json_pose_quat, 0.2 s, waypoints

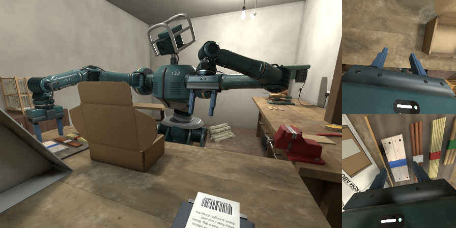R 603 -283 65, -1 -1 -100, -100 -1 1, 69. L 396 298 184, 31 0 -95, -1 -100 -1, 59. Base. Camera 906 464 298, -85 -47 -23, -48 88 -1
{"right": {"position": [0.603, -0.283, 0.065], "rotation": [0.006, 0.711, -0.703, 0.000], "gripper": 0.069}, "left": {"position": [0.396, 0.298, 0.184], "rotation": [0.002, -0.987, 0.007, -0.158], "gripper": 0.059}, "base": [0.000, 0.000, 0.000]}

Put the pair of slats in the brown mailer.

{"right": {"position": [0.606, -0.282, 0.030], "rotation": [0.007, 0.705, -0.709, -0.001]}, "left": {"rotation": [0.002, -0.988, 0.006, -0.157]}}
